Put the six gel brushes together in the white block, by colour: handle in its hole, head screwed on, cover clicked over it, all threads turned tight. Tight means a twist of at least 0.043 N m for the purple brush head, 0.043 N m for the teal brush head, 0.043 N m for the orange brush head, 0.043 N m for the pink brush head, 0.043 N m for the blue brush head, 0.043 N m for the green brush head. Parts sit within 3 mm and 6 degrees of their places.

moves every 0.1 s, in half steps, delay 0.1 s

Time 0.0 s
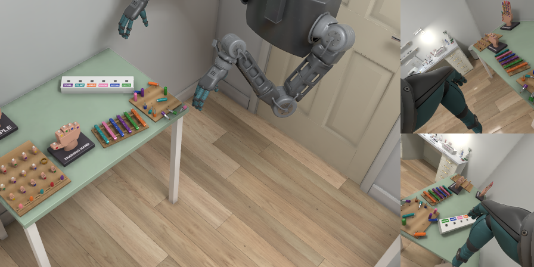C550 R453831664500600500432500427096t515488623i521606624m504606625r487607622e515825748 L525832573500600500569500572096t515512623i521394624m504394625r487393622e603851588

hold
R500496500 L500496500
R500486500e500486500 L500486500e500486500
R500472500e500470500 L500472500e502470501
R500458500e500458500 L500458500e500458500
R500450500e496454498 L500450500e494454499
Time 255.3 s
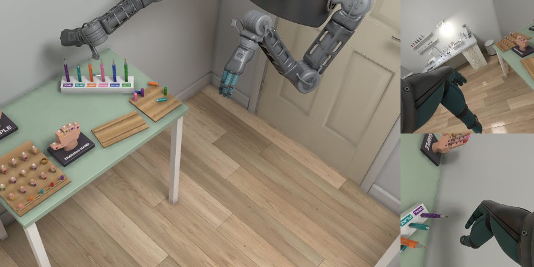C550 R392830636495571570400499493010t515529624i515564626m506544574r490540566e474786677 L543798558500600500553500585096t515512623i521394624m504394625r487393622e617817589

hold
R500510500e500508500 L500510500e500510500
R500526500e500524500 L500526500e500526500
R500544500e500540500 L500544500e502542501
R500552500e501548498 L500552500e504548502
R500554500e503548499 L500554500e505550502
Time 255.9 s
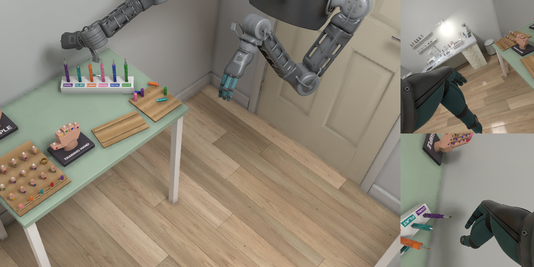C550 R392835636495571570400499493010t515529624i515564626m506544574r490540566e474791676 L543803558500600500553500585096t515512623i521394624m504394625r487393622e617822589

R500548500e502546501 L500548500e504546502
R500542500e500544500 L500542500e500542500
R500532500e498540504 L500532500e493538497
R500518500e498526504 L500516500e491524496
R500504500
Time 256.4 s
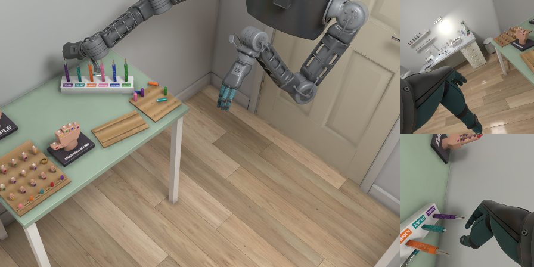C550 R392847636495571570400499493010t515529624i515564626m506544574r490540566e475803676 L543815558500600500553500585096t515512623i521394624m504394625r487393622e617834589

hold
hold
hold
hold
Re509514495
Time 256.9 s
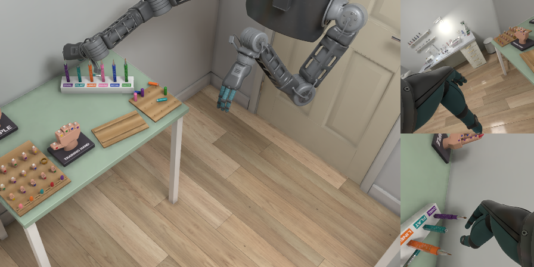C550 R392847636495571570400499493010t515529624i515564626m506544574r490540566e474804676 L543816558500600500553500585096t515512623i521394624m504394625r487393622e617835589

Re516528489
R503502499e522536484
Re523538482
Re525536478
Re526536474
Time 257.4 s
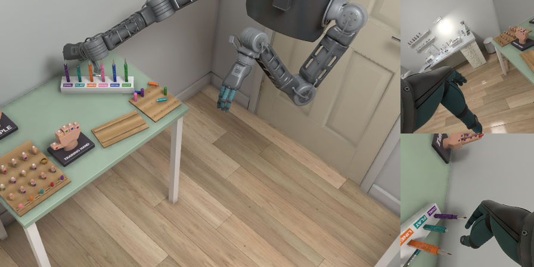C550 R393847636495571570400499493010t515529624i515564626m506544574r490540566e478810674 L543816558500600500553500585096t515512623i521394624m504394625r487393622e617835589

R500500500e528532471
Re529532469
Re530528467
Re526524470
hold
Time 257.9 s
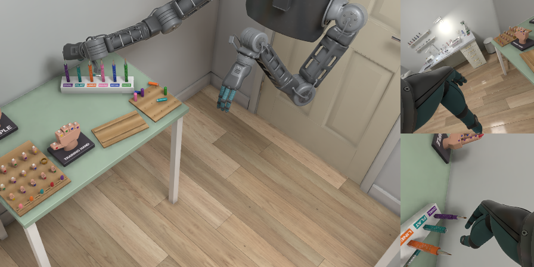C550 R392847636495571570400499493010t515529624i515564626m506544574r490540566e486819666 L543816558500600500553500585096t515512623i521394624m504394625r487393622e617835589

hold
hold
hold
hold
R501496507495514498500t500503499i500497499
